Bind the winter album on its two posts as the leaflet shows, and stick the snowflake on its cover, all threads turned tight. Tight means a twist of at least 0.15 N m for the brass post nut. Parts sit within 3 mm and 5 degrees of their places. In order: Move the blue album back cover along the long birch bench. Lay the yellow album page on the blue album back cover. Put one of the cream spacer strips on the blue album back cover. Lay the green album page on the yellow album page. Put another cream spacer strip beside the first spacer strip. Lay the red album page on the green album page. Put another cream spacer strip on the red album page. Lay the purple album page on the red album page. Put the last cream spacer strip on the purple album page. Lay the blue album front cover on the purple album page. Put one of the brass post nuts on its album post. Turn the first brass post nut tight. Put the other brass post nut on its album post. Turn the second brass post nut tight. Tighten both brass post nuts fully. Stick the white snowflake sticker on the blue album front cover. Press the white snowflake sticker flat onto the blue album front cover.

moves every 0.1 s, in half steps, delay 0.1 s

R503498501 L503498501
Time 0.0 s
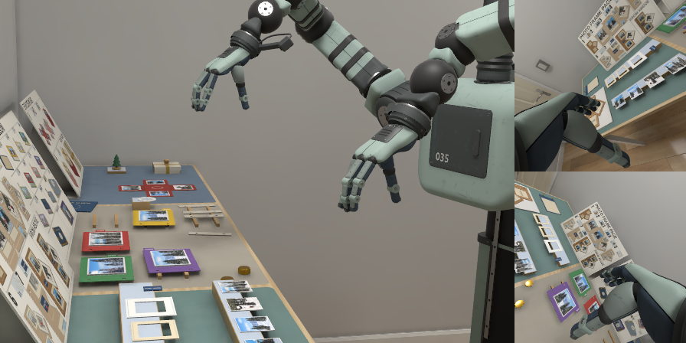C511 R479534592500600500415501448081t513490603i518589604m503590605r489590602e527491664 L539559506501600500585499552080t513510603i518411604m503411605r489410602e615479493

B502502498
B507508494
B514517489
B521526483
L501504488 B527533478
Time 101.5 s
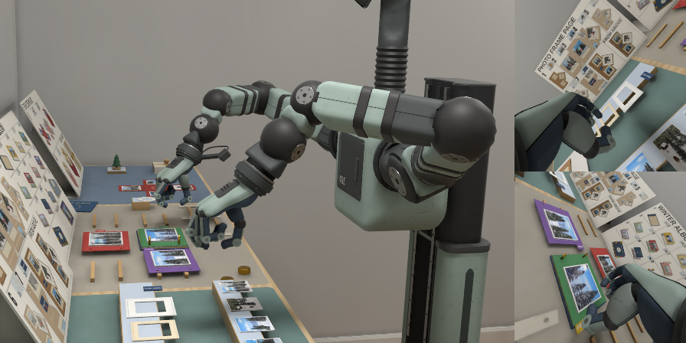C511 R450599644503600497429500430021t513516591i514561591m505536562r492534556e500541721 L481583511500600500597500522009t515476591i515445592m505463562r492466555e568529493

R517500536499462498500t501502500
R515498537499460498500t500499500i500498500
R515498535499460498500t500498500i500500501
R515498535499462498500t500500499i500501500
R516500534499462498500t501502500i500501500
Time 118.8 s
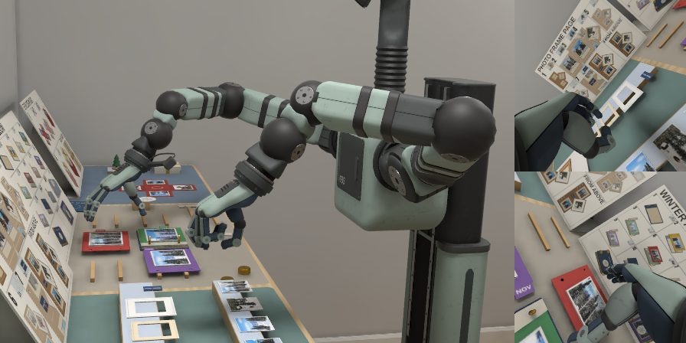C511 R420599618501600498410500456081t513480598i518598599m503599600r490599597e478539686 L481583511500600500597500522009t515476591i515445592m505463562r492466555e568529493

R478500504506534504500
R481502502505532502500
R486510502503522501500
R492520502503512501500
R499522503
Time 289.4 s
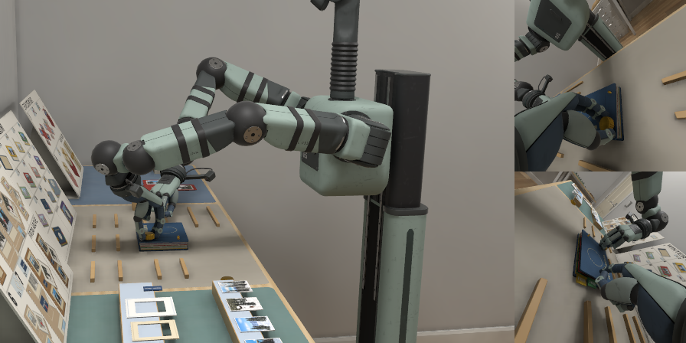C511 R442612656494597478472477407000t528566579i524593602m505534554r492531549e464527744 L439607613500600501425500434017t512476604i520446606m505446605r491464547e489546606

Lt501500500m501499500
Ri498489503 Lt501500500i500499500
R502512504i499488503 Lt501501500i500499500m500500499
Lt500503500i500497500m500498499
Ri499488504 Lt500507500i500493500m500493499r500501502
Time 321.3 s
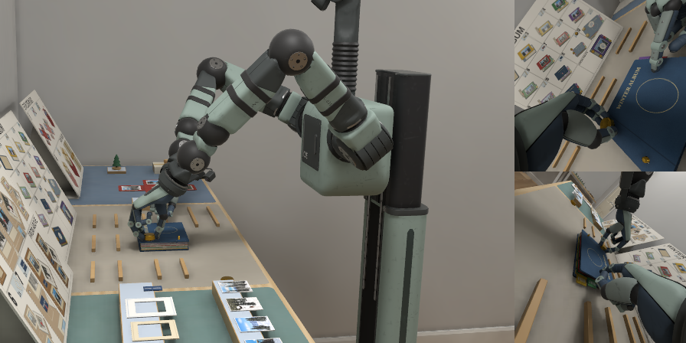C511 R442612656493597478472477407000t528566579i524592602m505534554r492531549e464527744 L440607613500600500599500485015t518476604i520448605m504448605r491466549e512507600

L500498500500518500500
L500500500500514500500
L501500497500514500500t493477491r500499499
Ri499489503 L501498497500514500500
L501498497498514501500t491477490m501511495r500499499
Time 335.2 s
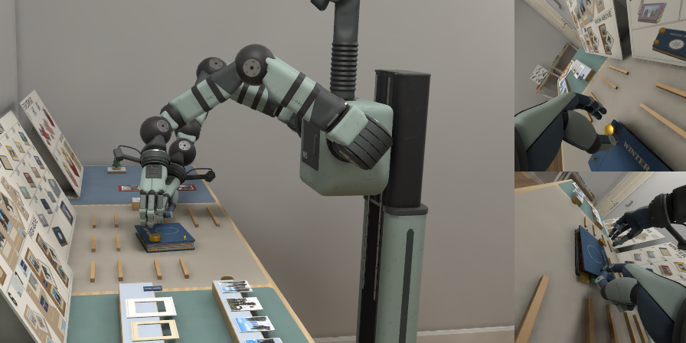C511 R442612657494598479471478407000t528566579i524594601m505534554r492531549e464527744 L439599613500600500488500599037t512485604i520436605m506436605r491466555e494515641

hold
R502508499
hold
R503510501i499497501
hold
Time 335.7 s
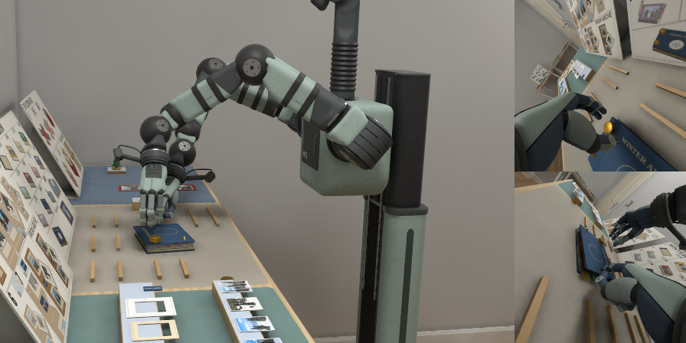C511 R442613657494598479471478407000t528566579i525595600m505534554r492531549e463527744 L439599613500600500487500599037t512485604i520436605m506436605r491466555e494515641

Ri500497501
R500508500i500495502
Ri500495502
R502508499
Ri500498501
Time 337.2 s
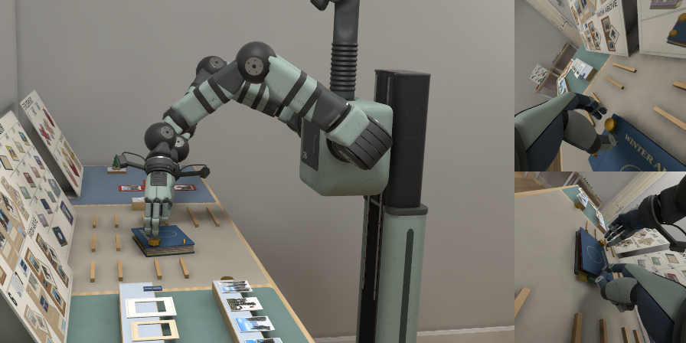C511 R440610649497598482481481404000t528566579i524592602m505534554r492531549e464527736 L443602605500600500487500599037t512485604i520436605m506436605r491466555e495513634

R494506474501490502500
R498514487500496500500
R501514497500498500500
R503512501
hold
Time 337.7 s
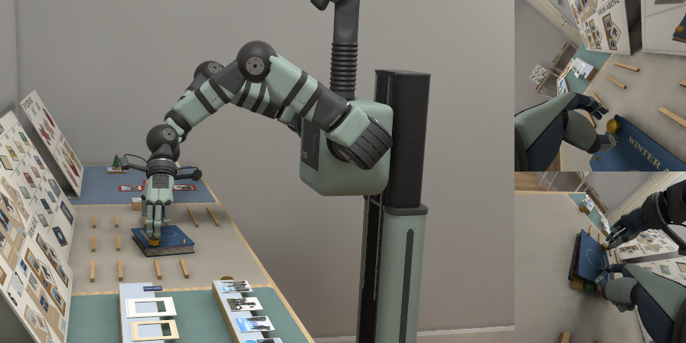C511 R439611645498598481488481403000t528566579i524593602m505534554r492531549e463529733 L444602605500600500487500599037t512485604i520436605m506436605r491466555e495513634

hold
Ri500498501
Ri500497501
hold
L503498496
hold
Ri500497501
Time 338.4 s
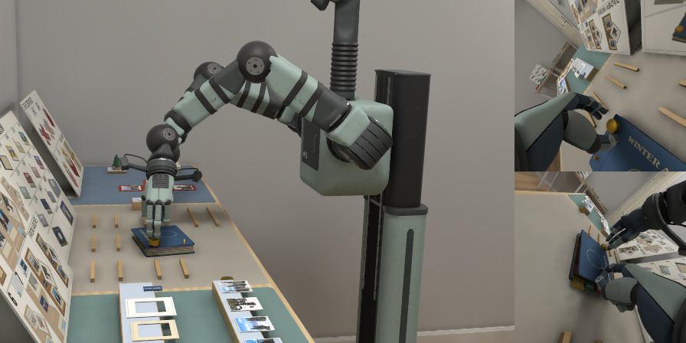C511 R439611645498598480488480403000t528566579i524593601m505534554r492531549e463529733 L444602604500600500487500599037t512485604i520436605m506436605r491466555e495513634

hold
hold
Ri500496501
R503510501
Ri499496502
R503512501i499496502
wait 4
Ri500495502 L503506496t500499500
L503514496t501493499i499503500m500503500
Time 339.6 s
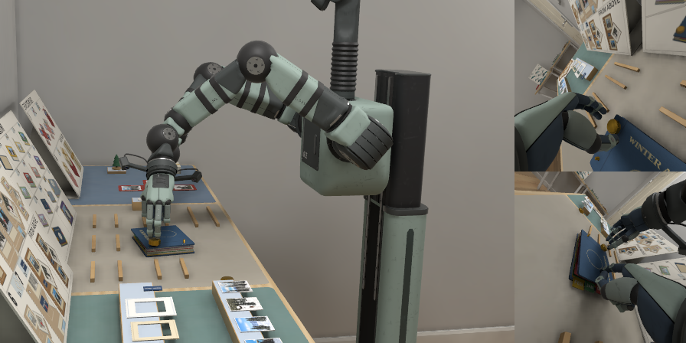C511 R439612645498598480488480403000t528566579i524593601m505534554r492531549e463530733 L444602604500600500487500599037t512485604i520436605m506436605r491466555e495513634

L503518496t500498500i500501500m500501500
L501518497t500495500i500502500m500502500
L501516497t500502500i501500500
Ri499495503 L501514497t500502500
L503510496
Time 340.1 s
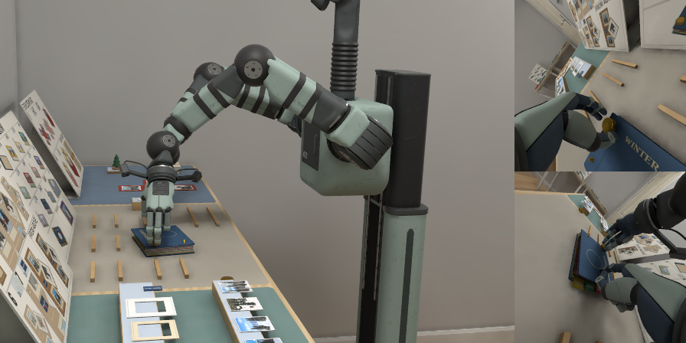C511 R439612645498598480488480403000t528566579i525593602m505534554r492531549e463530733 L444607604500600500488500599031t513482604i520438605m506438605r491466555e493516633

Li499500500
Ri499492502
Ri499491503
Ri499492502
Ri499494501 Lt500499500i500501500m500501500
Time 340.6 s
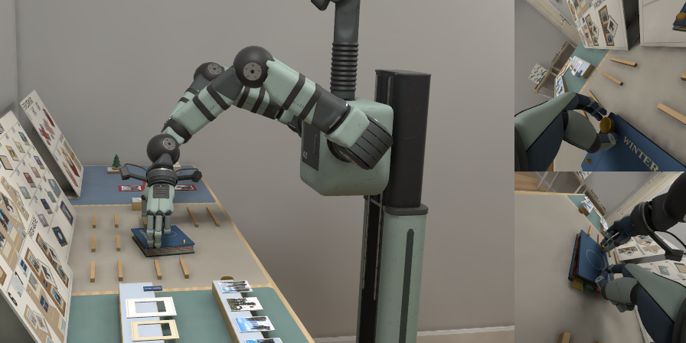C511 R439611644498598480488479403000t528566579i524592603m505534554r492531549e463530733 L444608604500600500487500599033t513483604i519438605m506438605r491466555e493516633

Lt500495500i500505500m500505500
Ri499496501 Lt500492500i500508500m500508500
Lt500490500i500510500m500510500
Ri499495502 Lt500498500i500499500m499500500
Lt501491497i500501499m500501498r500500499
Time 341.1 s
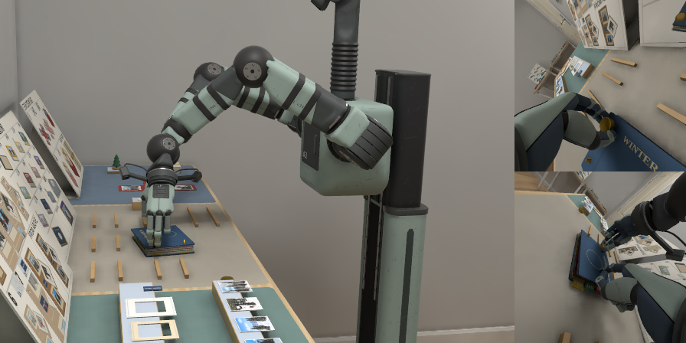C511 R439612645498598480488480403000t528566579i524593601m505534554r492531549e463530733 L444607604500600500488500599021t513479605i520445606m505446605r491466555e493516633

Lt502482493i499505497m499505496r500500497
R503514501 Lt502477492i499509497m500508496
L501498497500502500500
R503512501 L501498497500516500500t503478492i499511497m500510497r500500498
L501498497500532500500t503477492r500500498
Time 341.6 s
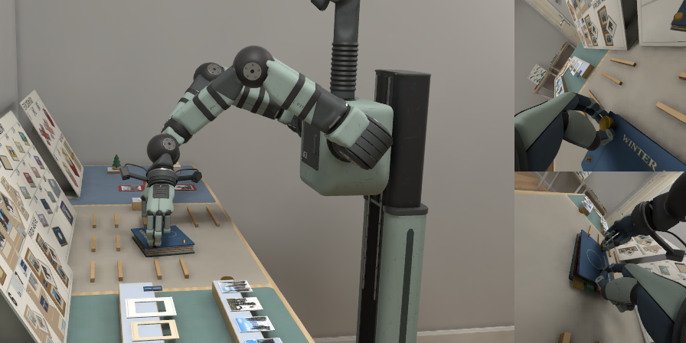C511 R439612645498598480488480403000t528566579i524593601m505534554r492531549e463530733 L444608604500600500492500600018t512476604i520445604m505446604r491466552e494515632

Ri499493503 L501498497500540500500r500500498
L501498497500542500500i498511497r500499498
Ri500493503 L501498497500542500500
L501500497500542500500t499478491i498512496r500499498
L499500498501542502500
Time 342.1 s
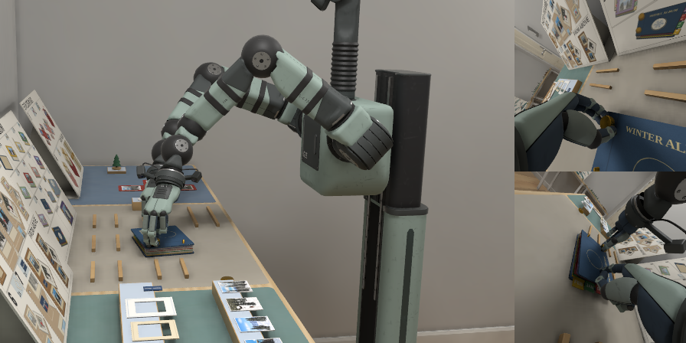C511 R439612645498598480488480403000t528566579i524592602m505534554r492531549e463530733 L444608604501600500529500596011t517472603i519447604m505449603r491465549e498509629

Ri500496501 L500500500501542502500t499479492i499511497m500509497r500499498
Ri500498500 L501498502500532500500
R505514502i499500500 L502498504500520500500
Ri500501500 L500498504500516500500t499481492i498514496m500510496
R504510503 L500498504502516499500m500512495
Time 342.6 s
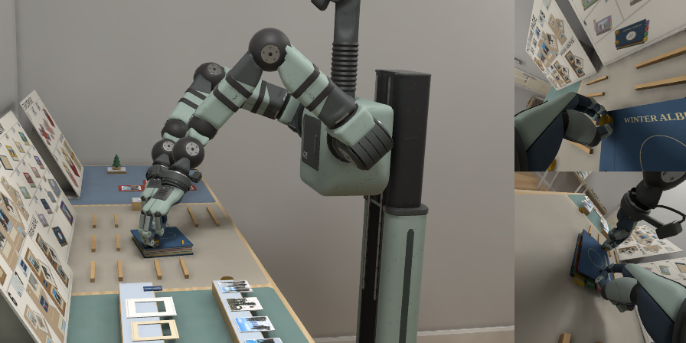C511 R439612645498598480488480403000t528566579i524593602m505534554r492531549e462530733 L444608603500600499552501585009t516469603i521446605m505448605r491464547e502506625

Ri500499500 L501498506503514501500t500480491
R503510501 L501498506503516501500i497514495
R503512501 L500500504502526499500
L500498504500534500500
L500498504500530500500t501480492i497513496
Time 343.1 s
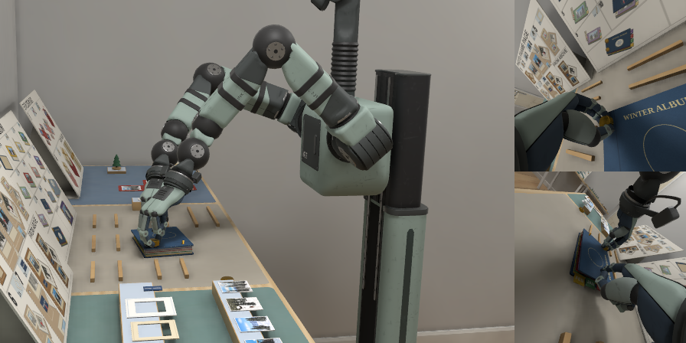C511 R438612644498598480488480403000t528566579i524595601m505534554r492531549e462530733 L444608603500600499568501573010t515470603i521448605m506448605r491464547e504504621

L502500504502522499500t501479491
Ri500498501 L502500504502516499500
Ri500497502 L500498504502514499500
R503512501 L501498506500514500500t500481492i498512496m499512495
L501498506500516500500t500482493i498511496m499511496
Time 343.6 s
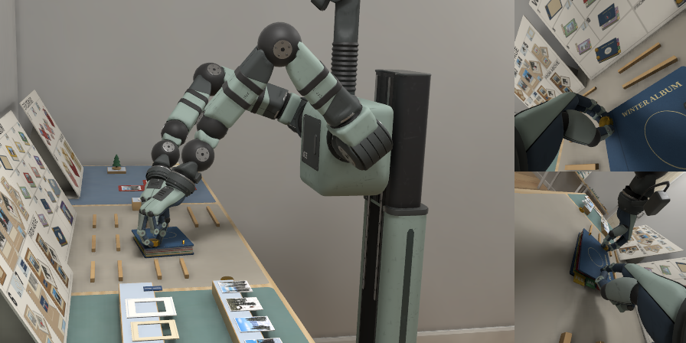C511 R438612644498598480488480403000t528566579i525595601m505534554r492531549e462530733 L444607603500600499579501562010t514471604i520448605m505448605r491464547e507503618

R505510502 L500500504502526499500t501483494m499511496
Ri499497501 L500500504502536499500t501484494i498510497m500510496e517502456
R504512500 L502500504502542499500t501486495i498507498
L502502504502544499500t500488496
L503504501500542500500t498491497i499504498m501512495
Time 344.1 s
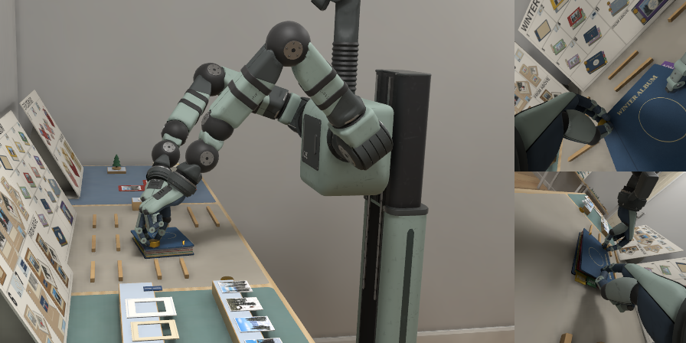C511 R439612644498598480488480403000t528566579i524596600m505534554r492531549e462530732 L444607604500600500594500534001t516464602i519454604m504446607r491464547e511503608

L502504499500542500500t498496498i500502499
R502512504i500496502 L502502499500542500500t499500501i500502500m500503499
R504512503i500495502 L502500499500542500500t498512504i500497501m500494502r500502506
Ri500493503 L502500499500542500500
Ri500493503 L502500499500528500500t499509503
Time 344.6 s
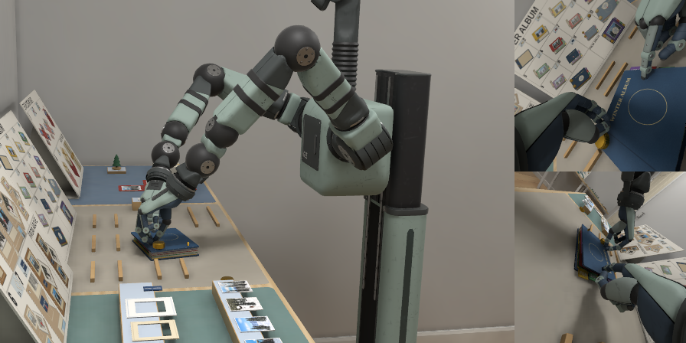C511 R439613644498598480488480403000t528566579i525599599m505534554r492531549e462531732 L444608604500600500600500497004t513468603i520451605m505451604r491466551e515505599

Lr500500504
R504512503i500494503
Ri499493503 Lr500500502
R504512503 Lt500501500i500499501
Ri499492503 L500490500t500504500i500496501m500496501
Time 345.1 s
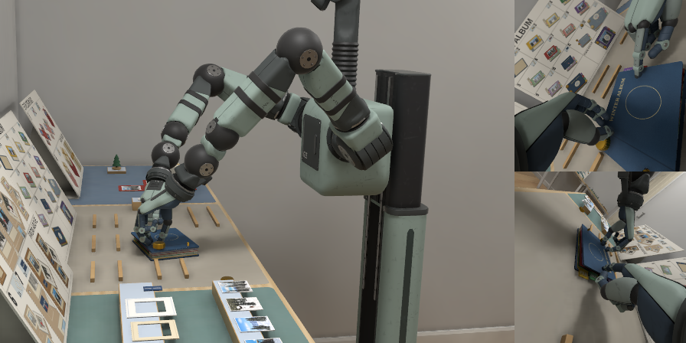C511 R439613644498598480488480403000t528566579i525599599m505534554r492531549e462531732 L444608604500600500600500492009t513472605i520450605m505450605r491466555e516506598

R504514503i499491504 L500478500t500508500i500492500m500492501
Ri499488505 L503466501t500510500i500490500m500490501
Ri499486505 L503462501500496500500t500511500i500490500m500490500
Ri499485505 L501472502500488500500i500493500
Ri499487504 L500488500500478500500t500504500
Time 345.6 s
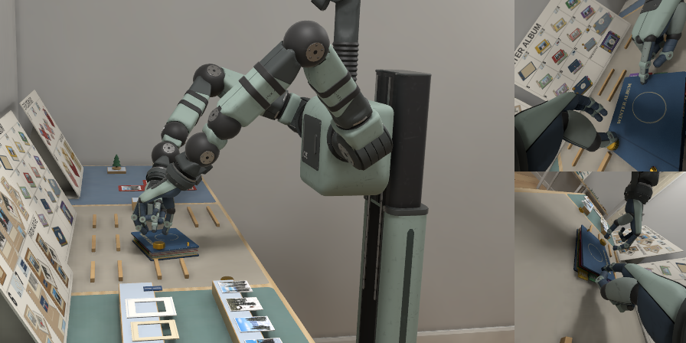C511 R439613643497598479488479403000t528566579i525597600m505534554r492531549e462531732 L444600604500600500600500496034t512484605i520437606m505437606r491466555e519502601

Ri499487504 L500496500500470500500
Ri499485505 L501498502500466500500
Ri498484505 L499498503500464500500
L501500502500462500500
Ri498483506 L501500502500462500500
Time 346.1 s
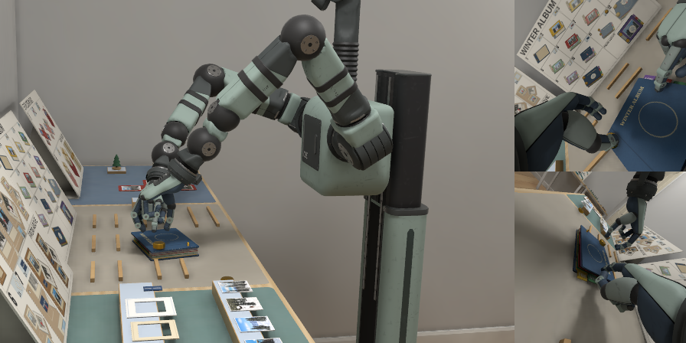C511 R439612643497598479488479403000t528566579i524596600m505534554r492531549e462531732 L444600604500600500596500527037t512485605i520436606m505436605r491466555e516499608

L501498502500462500500
R502518508i499482506 L500498500500462500500
Ri499483505 L500498500500462500500
Ri498482505 L500500500500464500500
R504518509i498481505 L501500502500464500500
